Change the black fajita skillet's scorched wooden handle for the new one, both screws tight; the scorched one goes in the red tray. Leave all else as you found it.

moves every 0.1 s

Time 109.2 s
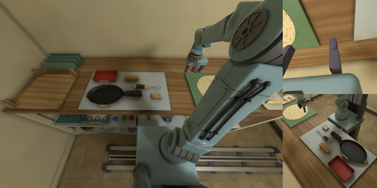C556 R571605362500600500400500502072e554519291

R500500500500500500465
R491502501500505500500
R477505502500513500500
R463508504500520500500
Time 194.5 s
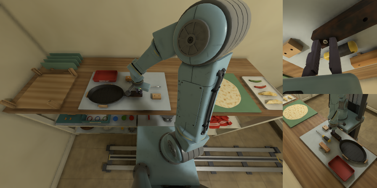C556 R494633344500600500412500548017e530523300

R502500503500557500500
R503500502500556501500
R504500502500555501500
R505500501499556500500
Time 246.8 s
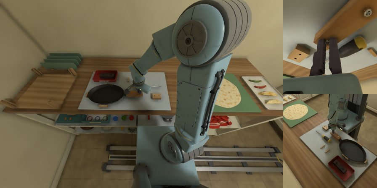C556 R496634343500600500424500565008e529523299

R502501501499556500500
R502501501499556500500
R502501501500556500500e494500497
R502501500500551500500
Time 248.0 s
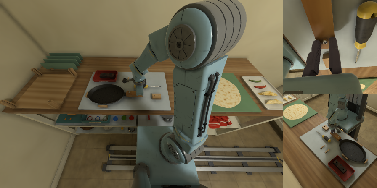C556 R496633345500600500484500599017e526523298

R496501499500445500500
R497500498500445500500
R497499497500445500500
R498500496500444500500
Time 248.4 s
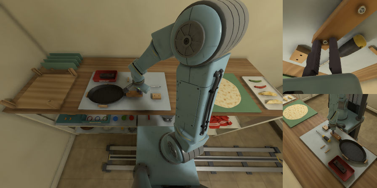C556 R495633344500600500416500554017e530523300

R499500496500444500500
R500500496500445500500e512500506
R500500496500444500500e513501507
R501500496500445500500
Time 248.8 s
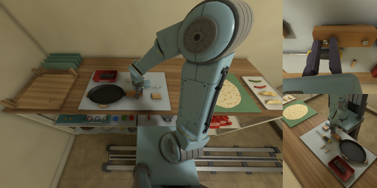C556 R495634342500600500404500472017e534523303

R502500496501445500500
R503500497501445500500
R503500498500444500500
R503500499500444500500
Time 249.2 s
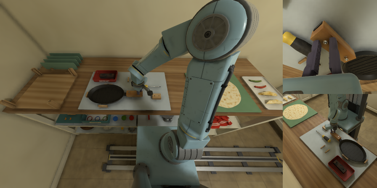C556 R496634341500600500457500410017e539524305

R504500499500444500500
R504500500500445500500
R504500501500446500500
R504500502500444500500e519506513
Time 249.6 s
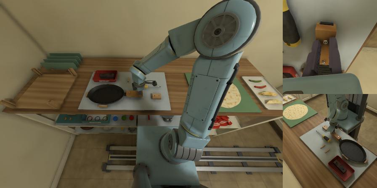C556 R497634341500600500539500408017e545525308

R503500503500443500500
R503500504500445501500
R502500503500445501500
R501500504500444500500
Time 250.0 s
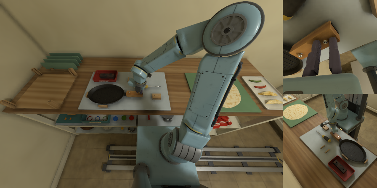C556 R499634342500600500595500469017e553529314

R500501504501448500500
R498502503500456500500
R498501501500469500500
R499501501500486500500
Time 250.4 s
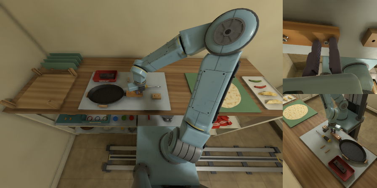C556 R498634343500600500594500533017e558533320

hold
R500500500
R500500500500501500483
R499500499
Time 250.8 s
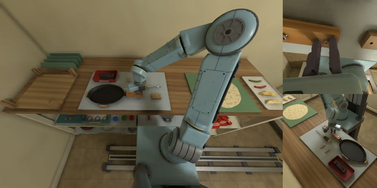C556 R498634343500600500593500536016e559533320

R499499499
R500499499500510500500
R501499499500526500500
R501499498499541500500
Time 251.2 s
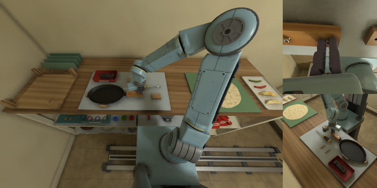C556 R498634343500600500598500519007e557532319

R500500498499550500500
R500500498500555500500
R500500498500556499500e485491487
R499500498500557499500
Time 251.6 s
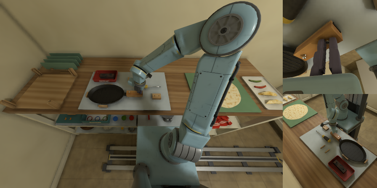C556 R498634342500600500582500442007e551528313

R499500498500557500500
R499500499500557500500
R498500499499558500500
R498500500499556500500
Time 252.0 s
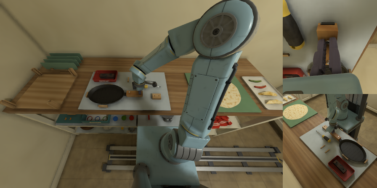C556 R497634342499600500519500402007e543525308

R498501500500556499500
R498501500500556499500
R498501501499556500500
R499501501499556500500
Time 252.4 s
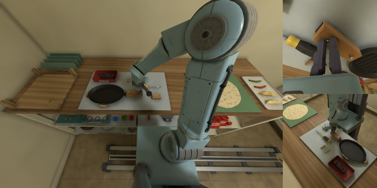C556 R496634342500600500438500421007e537524304

R499501502499558500500
R499501502499557500500
R500501502499557500500
R500501502500557500500
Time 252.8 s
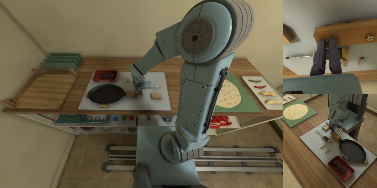C556 R496634343500600500400500508007e532523301

R501501502500557500500e493500497
R501501502499556500500
R502501502499558500500
R502501501499558500500
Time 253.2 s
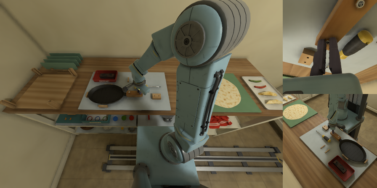C556 R496634343500600500441500581007e529523299

R502501501500557500500
R502501501500552500500
R502501500500546500500
R501501500500533500500
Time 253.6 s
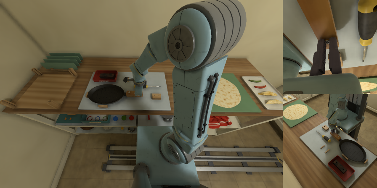C556 R497634344500600500516500599008e525523296

R500501500500515500500
hold
hold
R500501500500499500510
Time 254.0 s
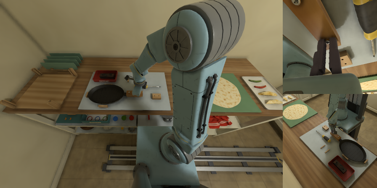C556 R497634344500600500529500596007e524523296

hold
R500501501
hold
R500500500500498500500
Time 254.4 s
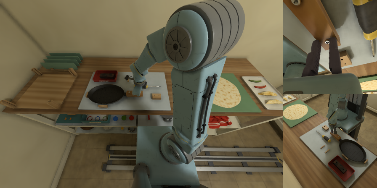C556 R497634344500600500529500596017e524523296

R499494501500488500500
R498488501500476500500
R496489501500462500500
R495495500500451500500
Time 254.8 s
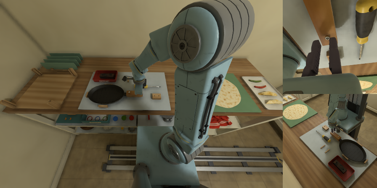C556 R496630344500600500494500600017e527522295

R494499500500447500500
R494500500500446500500
R494500500500445500500
R495500500500446500500
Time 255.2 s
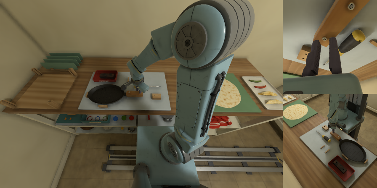C556 R494630344500600500423500564017e529522297

R494499500500446500500
R494500500500446500500
R494500500501445500500e509502509
R495499500501447500500
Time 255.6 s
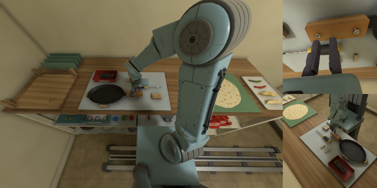C556 R491630344500600500401500486017e532523301

R495499500500447500500
R494500500500447500500
R494500500500447500500
R495499499500447500500
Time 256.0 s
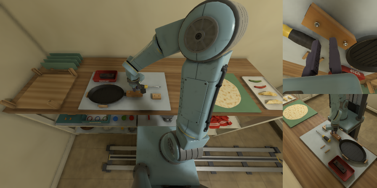C556 R489630344500600500442500419017e535524305

R495500500500447501500
R494500500500446501500
R494500500501446500500
R494499500501446500500
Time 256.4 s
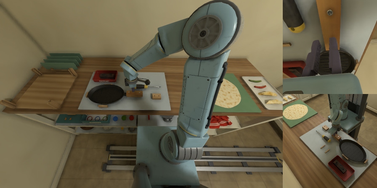C556 R486630344500600500520500402017e538526310

R495499500500447500500
R495500500500446500500
R494500500500446500500
R494500500500446500500e512511518
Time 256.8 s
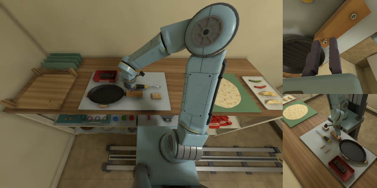C556 R484629344500600500586500448017e542529315

R495500500500446501500
R495500501500447501500
R495502500500452500500
R496505500500461500500
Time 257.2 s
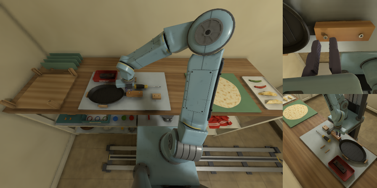C556 R481629344500600500597500523017e546534323

R497504500500476500500
hold
hold
hold
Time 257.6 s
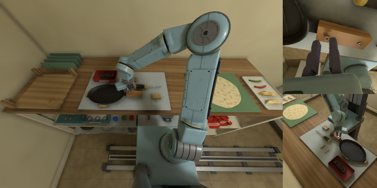C556 R481630344500600500590500543017e547536325

R501504500
R501507500
R500507500
R499505499500500500482
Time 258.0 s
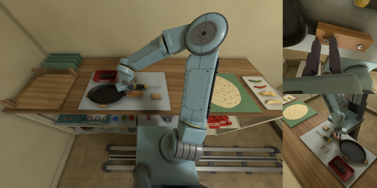C556 R481633344500600500590500543017e546537326

R499503499
R499501500500503500500
R499500499500517500500
R500500499500533500500
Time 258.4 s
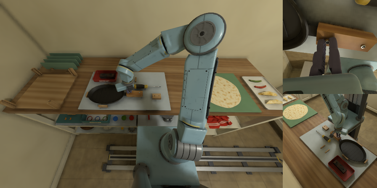C556 R480633344500600500595500533008e545536326

R500501499500544500500
R500501499500551500500
R500501499500553500500
R500501499500555499500
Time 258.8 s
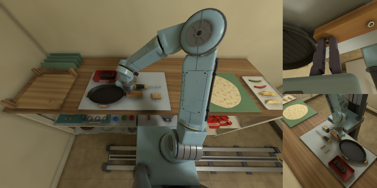C556 R480633343499600500592501461008e540532320

R499501499500556499500
R499501499500556500500
R499501499500556500500e488495490
R499501499500556499500
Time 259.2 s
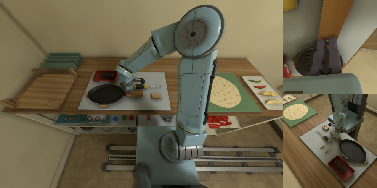C556 R479634343499600500531500405008e535529314

R499501500499556499500
R499501500499556499500
R499501500499556499500
R499501500500556500500
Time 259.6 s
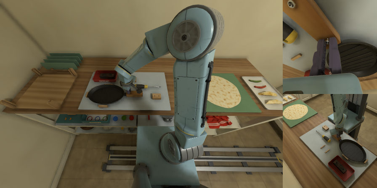C556 R479634343500600500458500409008e529527309

R499501501500555500500
R500502501499556499500
R500502501499556500500
R500502501499556500500
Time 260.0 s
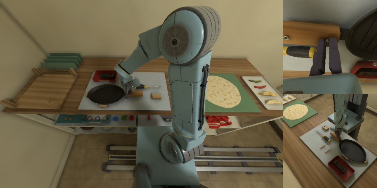C556 R478634343500600501402500481008e524526305

R500502501499556500500
R501502501499555500500
R501502501499555500500
R501502500499556500500
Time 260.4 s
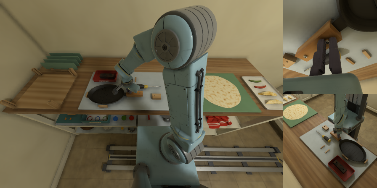C556 R479634344500600501421499562008e519526301

R501502500499555500500
R501502500499549500500
R501502500499542500510e495501497
R501501500500526500509
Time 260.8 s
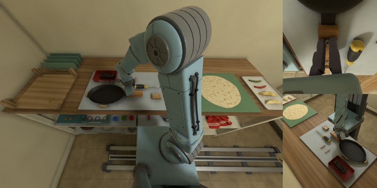C556 R479634345500600500484500599011e515526298

R500500500500507500500
R498499501500485500500
R497499502500468500500
R497499501500454500500
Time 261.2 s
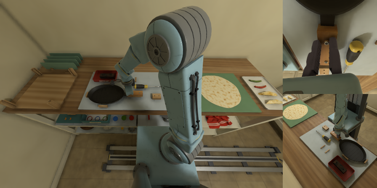C556 R479633345500600500469500595017e516526299

R497499499500445500500
R497500498500441500500
R497500497500442500500
R498500496500441500500
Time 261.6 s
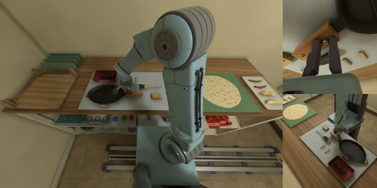C556 R477633344500600500408500539017e520526303

R500500495500441500500
R501500496500443500500
R501500496500443500500
R502500496500443500500
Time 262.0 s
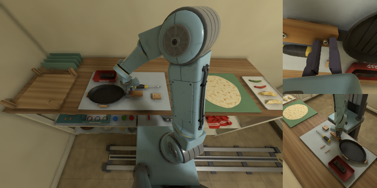C556 R477633342500600500411500454017e525527306

R503500497501444500500e514502510
R503500498501444500500
R504500499500444500500
R504500499500444500500
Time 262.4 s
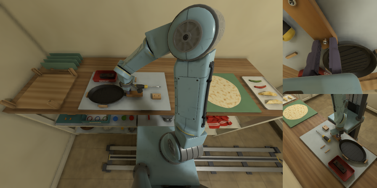C556 R479633341500600500477500403017e531528310

R504500500500445500500
R504500501500444500500
R504500502500444500500
R503500502500445501500
